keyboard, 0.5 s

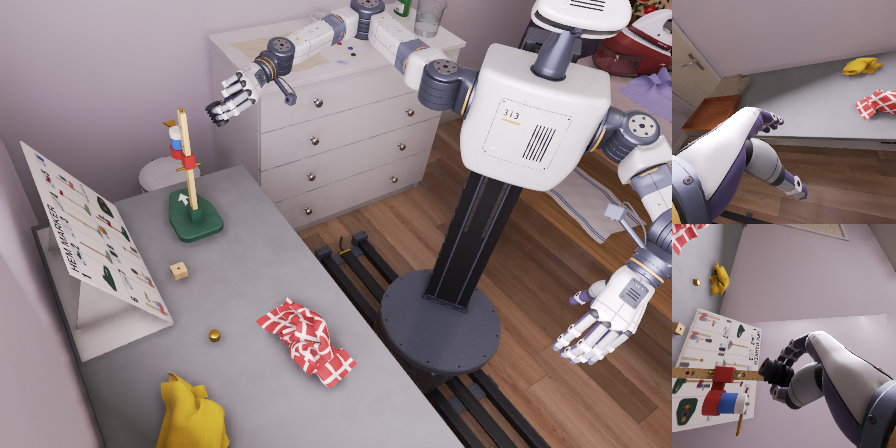R -200 669 1011, -82 40 -40, 27 -35 -90, 34, tips 15 21 124, 24 69 125, 6 70 125, -10 43 56, -22 42 51. L 480 703 506, -29 94 17, 50 0 87, 96, tips 15 12 123, 21 -106 124, 4 -106 125, -13 -107 122, -28 -104 102. Base. Camera 991, 7 70 71, 99 -10 0

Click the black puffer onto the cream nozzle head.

R> a48 r19 w12 q13 j15 x15
